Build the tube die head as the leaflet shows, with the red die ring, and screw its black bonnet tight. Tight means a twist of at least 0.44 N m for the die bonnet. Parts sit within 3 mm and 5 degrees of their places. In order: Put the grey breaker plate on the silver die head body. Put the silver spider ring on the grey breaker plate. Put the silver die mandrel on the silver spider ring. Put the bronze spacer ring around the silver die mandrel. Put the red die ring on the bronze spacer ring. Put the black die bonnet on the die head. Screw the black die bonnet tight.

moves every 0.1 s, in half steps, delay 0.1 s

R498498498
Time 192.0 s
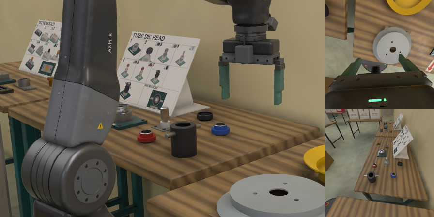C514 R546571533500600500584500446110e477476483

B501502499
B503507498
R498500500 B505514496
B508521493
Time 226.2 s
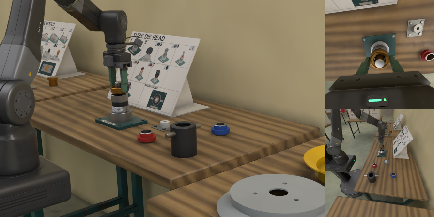C514 R459602708500600500561500420057e416488647

R498506497
R501506497
R501504497
hold
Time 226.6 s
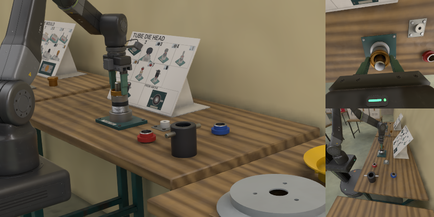C514 R459604708500600500561500421057e416489648

hold
R499500498500500500523
hold
hold
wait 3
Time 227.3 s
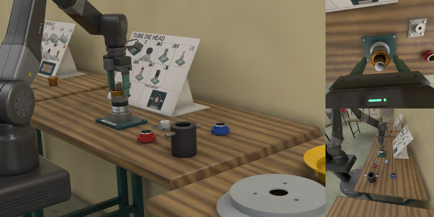C514 R459604708500600500561500420080e417489648

R500486496
R500462496
R506442483
R514430461
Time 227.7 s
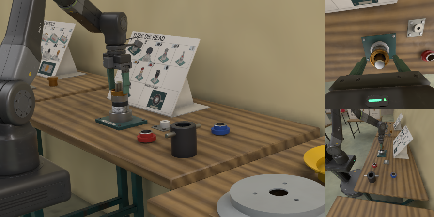C514 R459601708500600500561500420080e416488646

R526442438
R534468420
R539496409
R540512407
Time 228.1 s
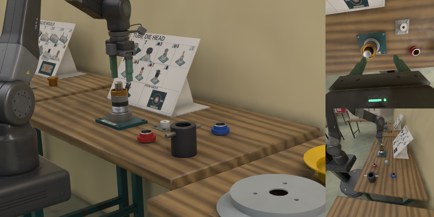C514 R464590696500600500561500420080e415482635

R538520408
R538526410
R537532413
R537538413
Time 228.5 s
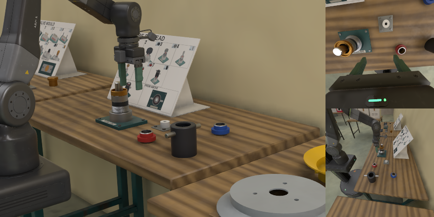C514 R473594676500600500561501420080e417480627

R536546419
R532556425
R526564438
R517566455
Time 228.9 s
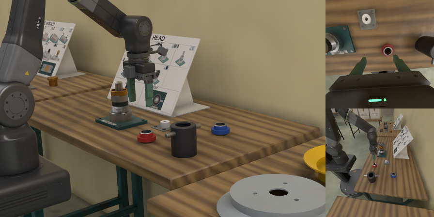C514 R481604659500600500561501420080e424481625

R510560473
R503546489
R500526496
R499510498
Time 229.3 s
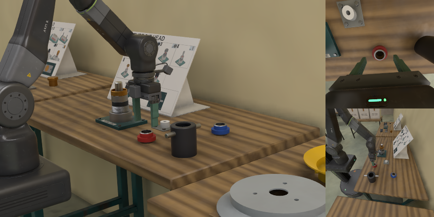C514 R484617653500600500561500420080e432485629

hold
hold
R497522499
R496544498
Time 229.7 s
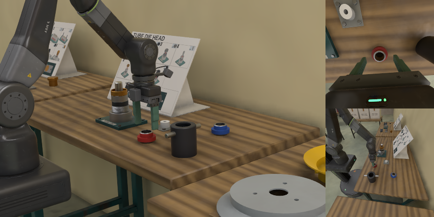C514 R484620653500600500561500420080e434486630

R497546499
R499534498
R499518498
hold
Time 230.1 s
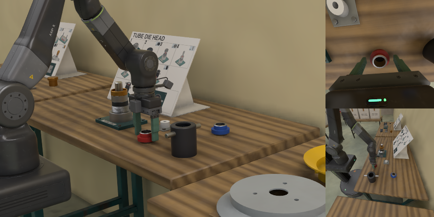C514 R484628652500600500561500420080e439490635

R497498499
hold
R499498498500500500460
R499498498500500500460
R500500500500500500460
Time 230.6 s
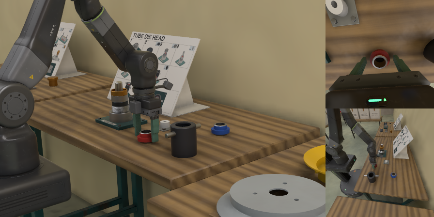C514 R483628652500600500561500420080e439490634

hold
R497498499500500500460
R497498499502500499490
R497494499502500499490
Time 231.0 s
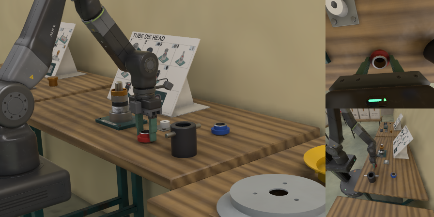C514 R483628653500600500561500420056e439490635

R496474505500500500490
R493450516
R481432539
R471426561
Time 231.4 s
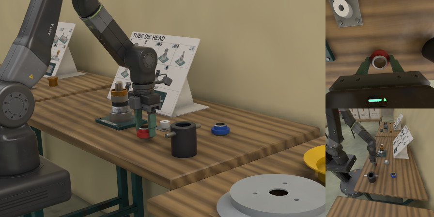C514 R483623654500600500561500420056e435488633

R465426574
R463432580
R464436581
R464436581
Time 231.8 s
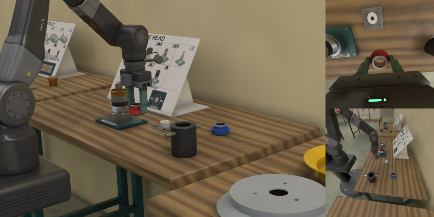C514 R475606671500600500561500420056e421482631

R463438582
R461438583
R461440583
R463444582
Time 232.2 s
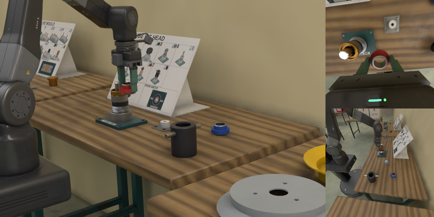C514 R468595687500600500561500420056e417482633

R465458579
R469472569
R478496545
R488514523
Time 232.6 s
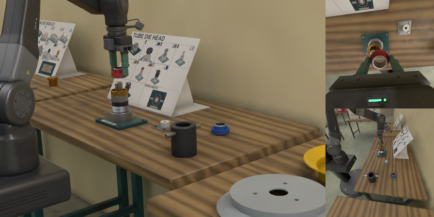C514 R461586705500600500561500420056e413483638

R497514506
hold
hold
hold
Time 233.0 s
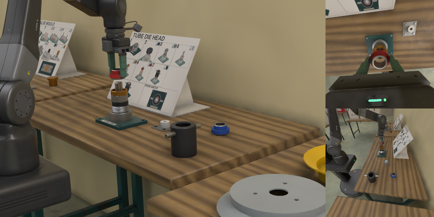C514 R459588708500600500561500420056e414485641

hold
hold
R500496496
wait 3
R499506498
R499516498
